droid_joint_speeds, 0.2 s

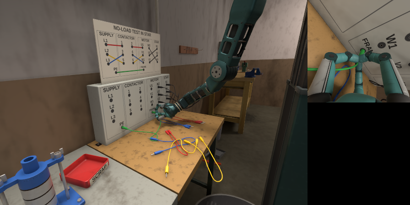R joints 26 9 50 67 -56 -27, 551 -74 52, 94 -1 -34, 16 -87 47, 0, tips 0 -7 136, 5 3 136, -6 3 135. Torso joints 787. Base. Camera 45 667 381, 55 -79 -27, -82 -57 -4

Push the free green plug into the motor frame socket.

[0.04, -0.09, 0.14, -0.03, -0.05, 0.02, 1.00, 0.000, -0.112, 0.057, 0.120, 0.073, 0.085, -0.119, 0.070, 0.080, 0.000, 0.002, 0.000, 0.00]
